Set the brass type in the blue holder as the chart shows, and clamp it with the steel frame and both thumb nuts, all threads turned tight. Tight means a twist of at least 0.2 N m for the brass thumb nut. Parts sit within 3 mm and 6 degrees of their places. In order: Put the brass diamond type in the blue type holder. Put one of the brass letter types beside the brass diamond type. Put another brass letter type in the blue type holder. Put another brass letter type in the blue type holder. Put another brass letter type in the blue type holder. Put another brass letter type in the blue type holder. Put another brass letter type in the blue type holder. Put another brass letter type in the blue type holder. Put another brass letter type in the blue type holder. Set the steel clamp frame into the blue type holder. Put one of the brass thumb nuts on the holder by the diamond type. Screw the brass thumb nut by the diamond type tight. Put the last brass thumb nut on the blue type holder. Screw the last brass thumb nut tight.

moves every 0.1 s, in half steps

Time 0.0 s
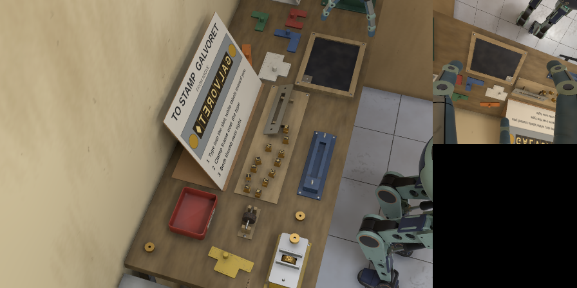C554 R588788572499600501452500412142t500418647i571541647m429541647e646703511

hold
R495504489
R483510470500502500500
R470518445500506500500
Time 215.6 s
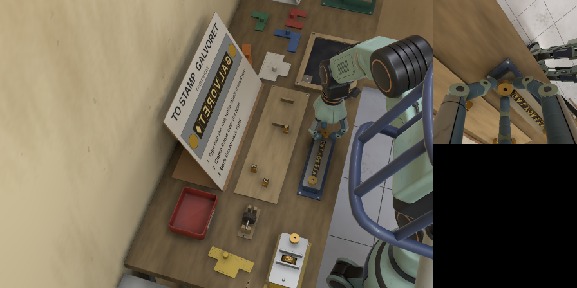C554 R569840508501600500506500400031t500476647i521512646m480512646e586713452

R500500500500508500500t500505500i496498500m504498500
R500500500500522500500
R500500500500560500500t500505500i496498500
R500500500502598499500t500502499i497498499m502499499
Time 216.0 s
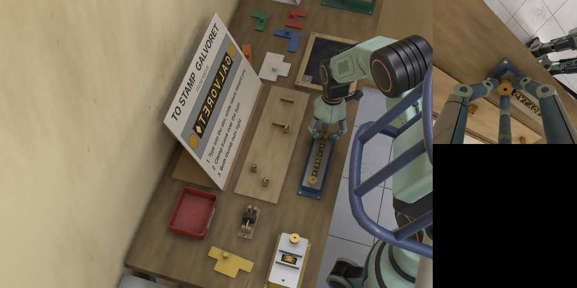C554 R569840508500600500492500400025t500480647i518510647m482510646e586713452

R500500500502614499500t500508496i489494494m510494495
R500500500502618499500t500514493i481490489m518489490
R500500500500618500500t500517492i478489487m520488488
R500500500500620500500t500517491i477488486m521487486
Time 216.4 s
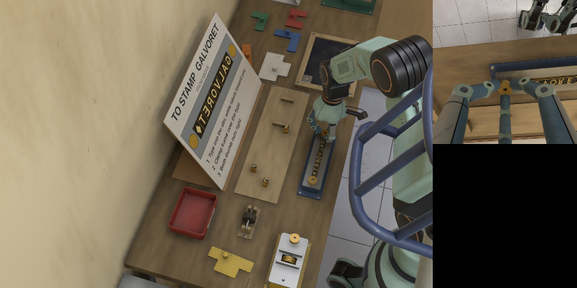C554 R569840508500600500420500440020t500482645i516508645m485509645e586713451

R500500500502618499500m520487487
R500500500502620499500i478489487
R500500500500620500500t500516492m519488488
R500500500500618500500
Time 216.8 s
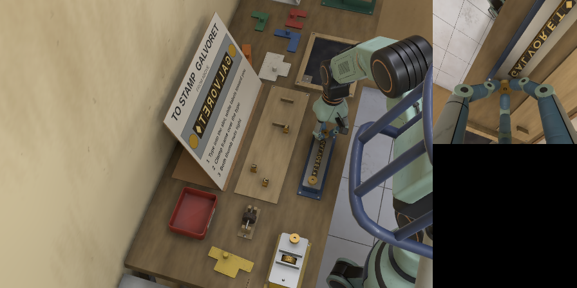C554 R569840508500600500406500535013t500486644i514507644m488507644e586713451

R500504500500618500500t500511494i483491490m515491491
R500506500500618500500
R500506500499620498500
R500506500499618498500t500509496
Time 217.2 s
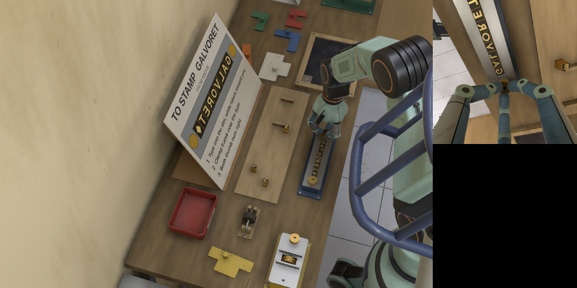C554 R569839508500600500469500595012t500487643i513507644m487506644e586713451

R500506500502618499500i485492491
R500506497502620499500m515493491
R499506498502618499500
R500506500500620500500t500508496i486492492m514493492
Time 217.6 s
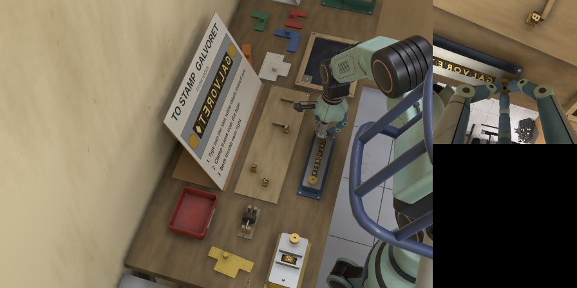C554 R569839508500600500545500589012t500488643i513507644m487507644e586713451

R500506500500618500500t500507496i487492492
R500506500502620499500t500507497m513493493
R497506500502620499500t500506497i488493493m512494493
R498506501502618499500
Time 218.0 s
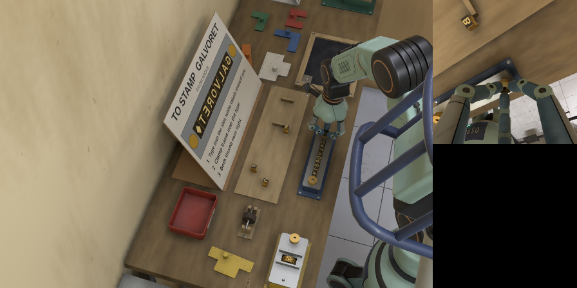C554 R569839508500600500598500522012t500488643i513507644m487507644e586713451

R498506501499620498500
R498506501499620498500
R498506501502618499500
R500506500502610499500
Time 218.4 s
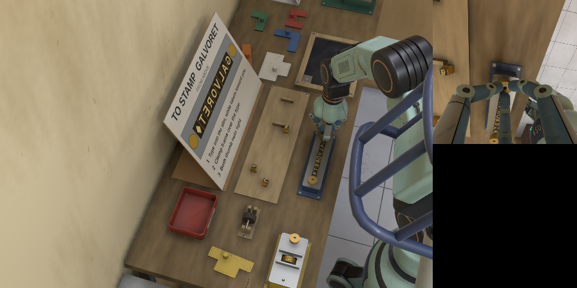C554 R569839507500600500571500430012t500488643i514507644m488508644e586713451

R500506500500572500500
R501500502500500500500
hold
hold
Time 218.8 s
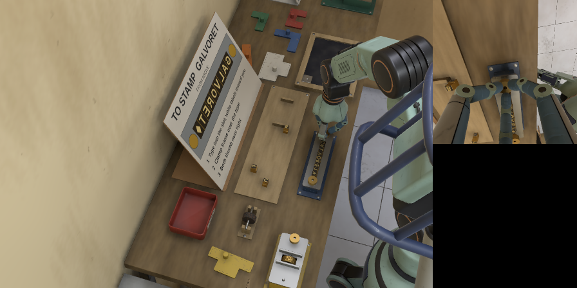C554 R569839508500600500556500417013t500487643i514506645m488509644e586713451

R498502501
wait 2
R498504501500496500500t500504498i489496494m509493495
R498506501499490498500t500497501i496501498m501497499
R498508501499464498500t500490503i504505501m493502502
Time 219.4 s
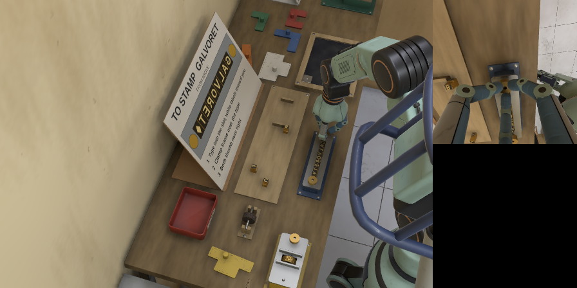C554 R569839508500600500558500419013t500487643i514506645m488509644e586713451

R498508501498428501500t500488503i507506502m491503502
R497506500498404501500t500486504i509506503m490504503
R500506500500390500500t500494502i508505503m491505503
R500502500500386500500t500499501i503502501m497502501
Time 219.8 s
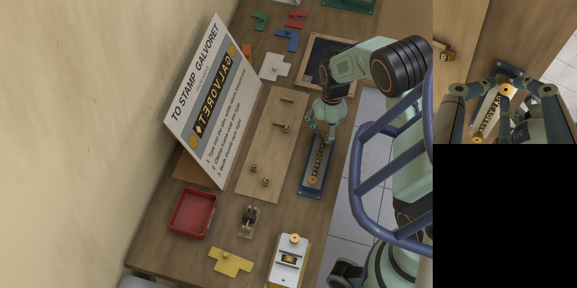C554 R569840508500600500596500471034t500474647i522513647m478512647e586713452

R500500500498386501500t500501500i500500499m500501500
R500500500498384501500i499499499
R500500500498384501500
R500502500498414501500m501499500
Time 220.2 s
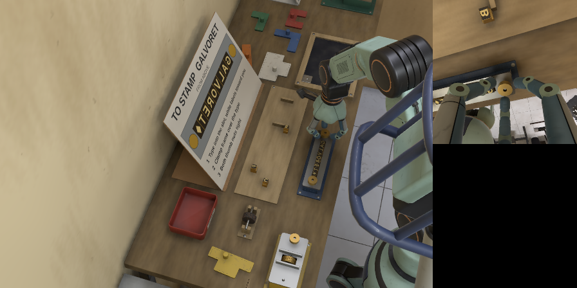C554 R569840508501600500589500545034t500475647i522513646m478513647e586713452

R500504500500464500500
R500504500501492502500
hold
R500500500500500500500
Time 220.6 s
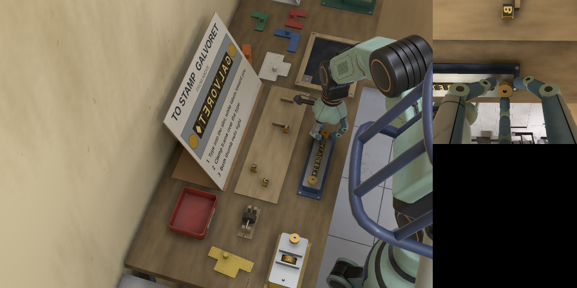C554 R569841508500600500574500568033t500476647i522513646m479512647e586713452

hold
Rt500502500i499500500m501499500
Rt500505500i496498500m505497500
R500500500500502500500t500505500
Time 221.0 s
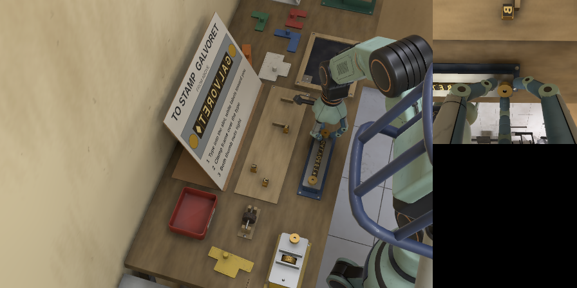C554 R569841508500600500574500568028t500479647i520512646m481511647e586714452

R500500500500504500500t500505500i496497500m505497500
R500500500500504500500t500505500i496497500m501500499
R500500500500506500500t500503500i496497500m500500499
R500502500500510500500t500500499i496498500
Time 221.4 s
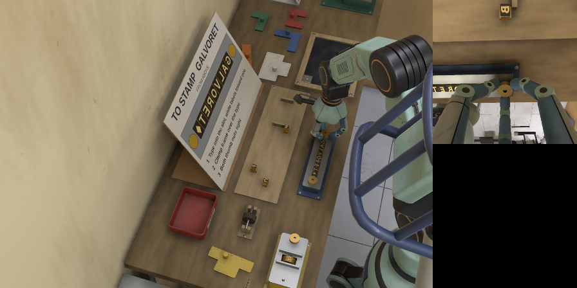C554 R569841508500600500576500565023t500482647i516509647m481511647e586713452

R500502500500518500500t500506497i494497497m508495497
R500500500500528500500t500515493i485491491m519489491
R500500500500536500500t500519491i480489487m523486487
R500500500500538500500
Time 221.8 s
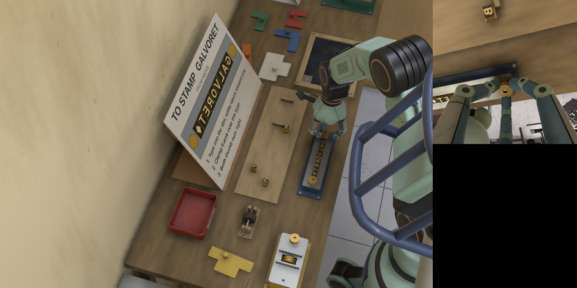C554 R569841508500600500589500546019t500484646i516506646m485513646e586714452

R500500500500540500500i479492488m519484487
R500500500500538500500t500517491i477493487m519481486
R500498500500538500500t500519490i473493485m521479484
R501498502502540499500t500521488i470493482m523477481
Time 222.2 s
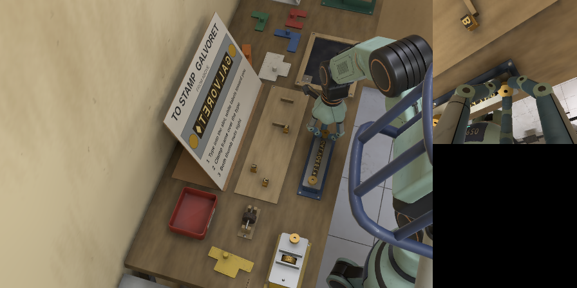C554 R569841508500600500597500522019t500484646i517504646m486513646e586714452

R501500502502538499500t500522488i468494481m524476481
R500498500500538500500i468496481m523476480
R500498500500532500500i468497481m523475480
R503498500500522500500
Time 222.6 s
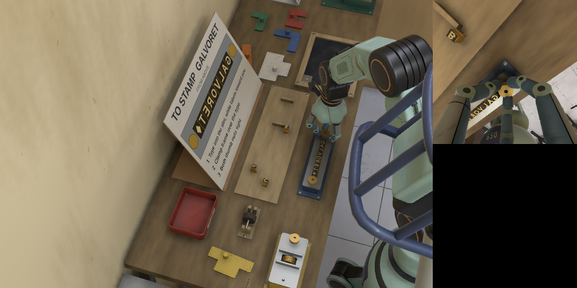C554 R569841508500600500600500495018t500485646i517502645m487514646e585714452

R503498500500516500500i467498481m522473480
R503498500500514500500i466499481m522472480
R500500500500496500500t501521488i466500481m521471480
hold
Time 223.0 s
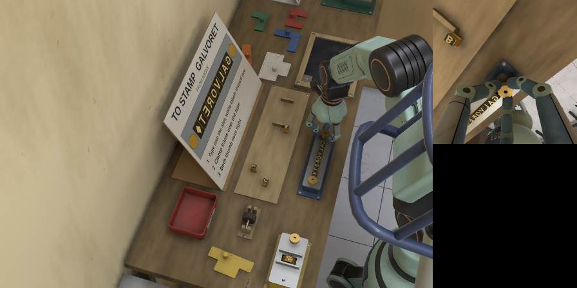C554 R569841508500600500600500491018t500485646i516503645m486514646e586714452

R500500497t501522487i467500481m521470479
hold
hold
R501498494t500513494i483494491m516485490
R502498493t500501500i499499500m502498500
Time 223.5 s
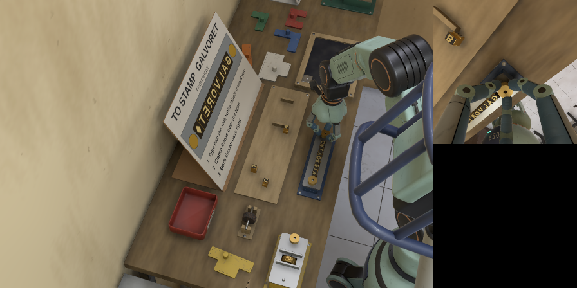C554 R569841508500600500600500493019t500484646i515507646m485513647e586714452

Rt500498500i502500500m499501500
R501498494500500500500t500497499i502502499m496502500
R500500497500494500500t500494499i503504499m493502500
R502500499500482500500t500494500i502506500m494500500
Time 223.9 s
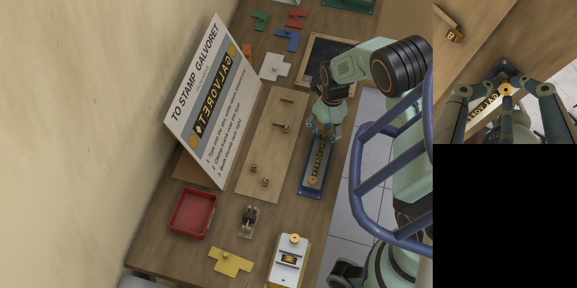C554 R569841507500600500600500493025t500481646i520507646m484515647e586713452

R500500500500452500500i502506500m496498500
R500500500500422500500i501503501
R500500500500404500500m500498500
R500500500498402501500m500499500
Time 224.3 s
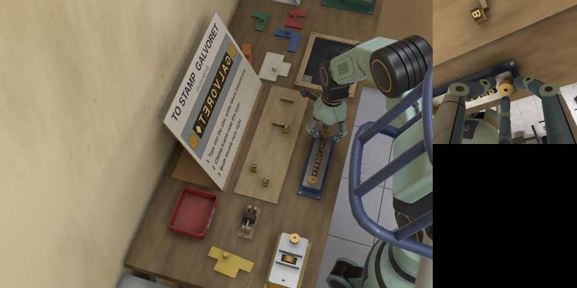C554 R569841507500600500590500544034t500475647i522513647m479513647e586713451

R500500500498438501500
R500500500500478500500
hold
hold
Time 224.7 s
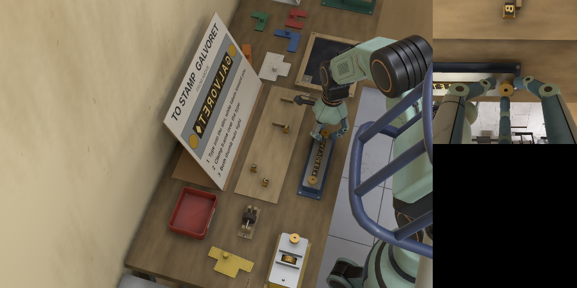C554 R569841507500600500573500568034t500475647i522513647m479513647e586713451

R500500500500502500500t500505500i495497500m504497500
hold
R500500500500504500500t500505500i495497500m504497500
R500500500500506500500t500505500i495497500m505497500
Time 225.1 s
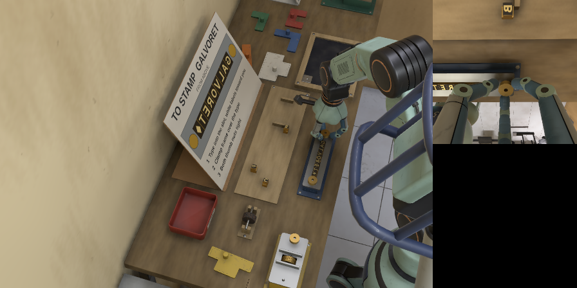C554 R569841507500600500575500566024t500481647i518510647m482510647e586713451

R500500500500508500500t500505500i500500499m505498500
R500500500500512500500t500505500i500500499m501500500
R500502500500522500500t500505498i491495496m507496496
R500502500500532500500t500512493i480489490m517489490
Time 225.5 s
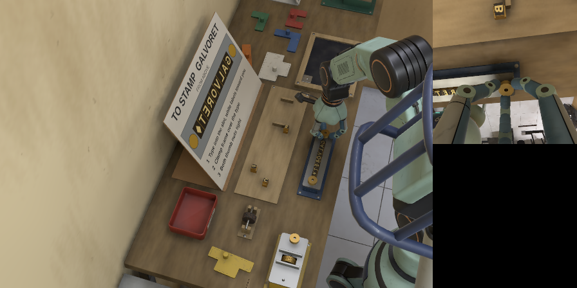C554 R569841507500600500583500556021t500483647i518509647m484510647e586713451

R500500500500538500500t500516490i475487486m521486486
R500500500500540500500t500516491
R500500500500538500500t500518490i473489484m521484485
R498498501500538500500t500520489i469489482m522481483
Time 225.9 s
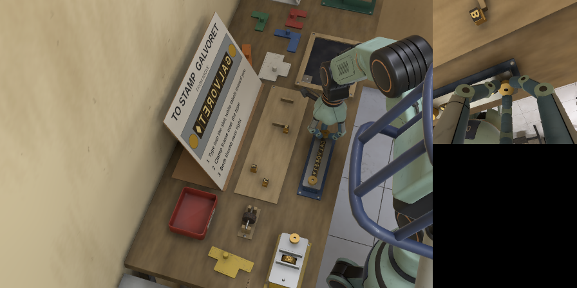C554 R569841507500600500595500530019t500484646i519505646m488512646e586713452

R498498501500538500500t500522487i466490479m523479481
R500500503502536499500i465491479m523478481
R501500502502528499500t500521488i465493480m523478481
R502498499500520500500i466495480m523477480
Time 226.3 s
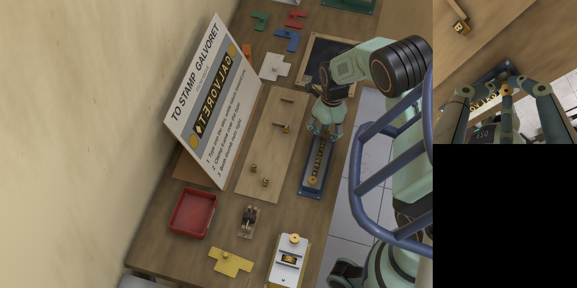C554 R569841507500600500600500509018t500485645i518503646m487512646e586713452

R502498499500514500500
R502498499500512500500i465498480m522475480
R502498499500514500500
R502500499500514500500t501521488i464499480m522473480
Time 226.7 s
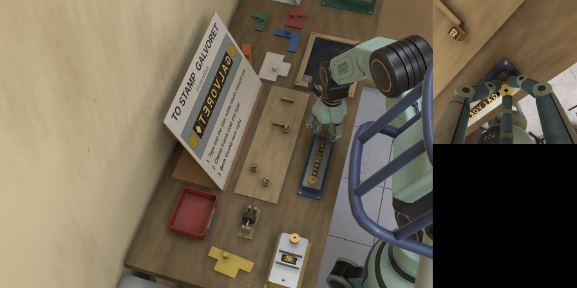C554 R569841507500600500600500498018t500485645i518502646m487513646e586713452

R502500499500514500500t501521488i464500480m521473480
R502498499500514500500t501521488i463501480m521472480
R500500500500496500500
Rt501520488i463503480m520471479
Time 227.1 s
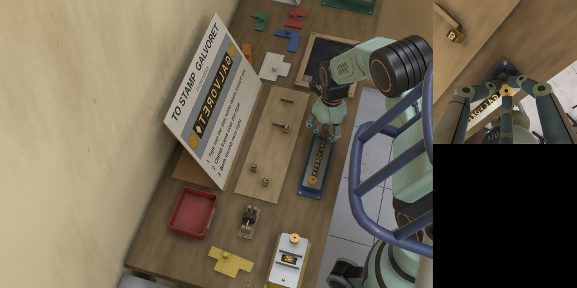C554 R569841507500600500600500496018t500485645i518503646m486512646e586713452

R502500499500496500500
Rt501520488i463503480m521471479
Rt501520489i463503480
Rt501510495i479498491m514487491
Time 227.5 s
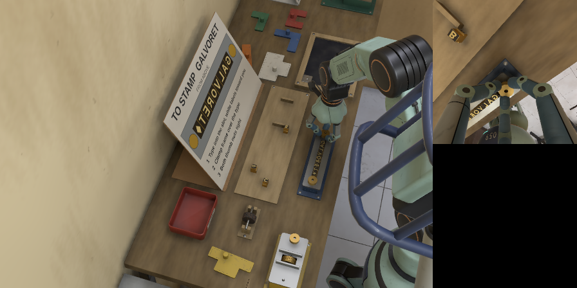C554 R569841508500600500600500497018t500485645i517504646m484509646e586713452

R500498497t500499500i500499500m501501500
R500496497t500498500i502500500m499502500
R502496499t500496500i503502500m497502500
R502488499t500490500i507508499m491504499
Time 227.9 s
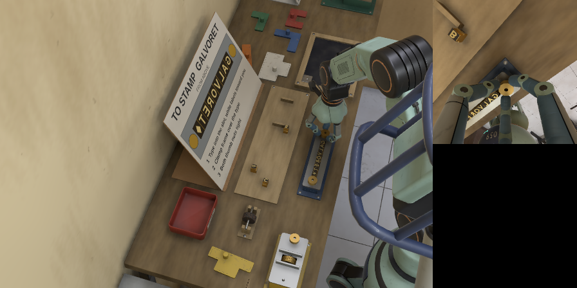C554 R569840507500600500600500496025t500481646i521504646m482512647e586713451

R500476500t500479500i519516499m481510500
R500454500t500477501i518517500m482509500
R500430500i512511500
R500424500i504505501
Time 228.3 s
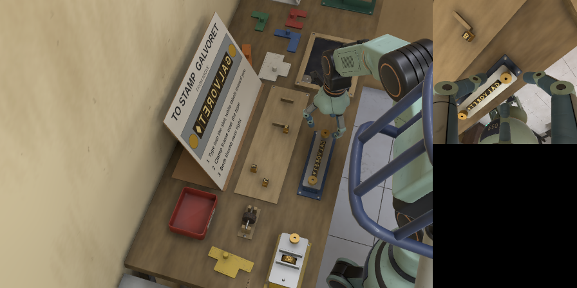C554 R569828507500600501600500496068t500458647i538521646m464521647e588709445

R500440500t500498500i500501500
R500462503
Ri499500500
R500498500
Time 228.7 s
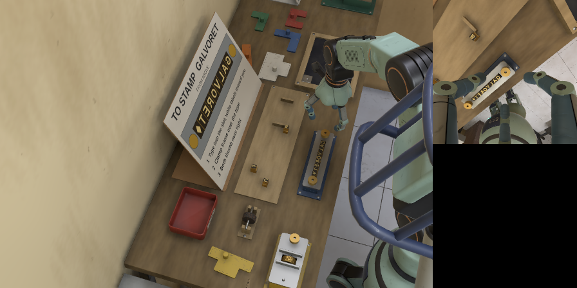C554 R569822507500600500600500496070t500457646i537521646m463521646e590707440

hold
hold
hold
hold
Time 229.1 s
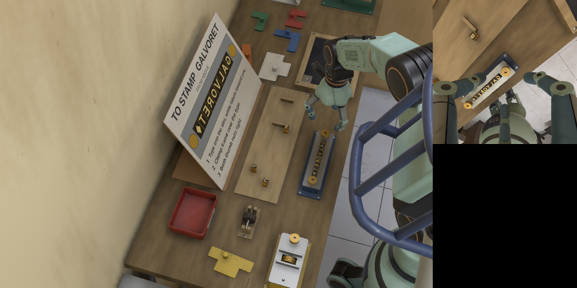C554 R569822507500600500600500496070t500457646i537521647m463521646e590707440

hold
hold
hold
hold
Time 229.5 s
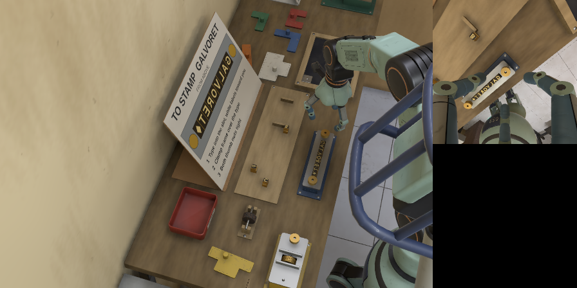C554 R569822507500600500600500496070t500457646i537521647m463521646e590707440

done
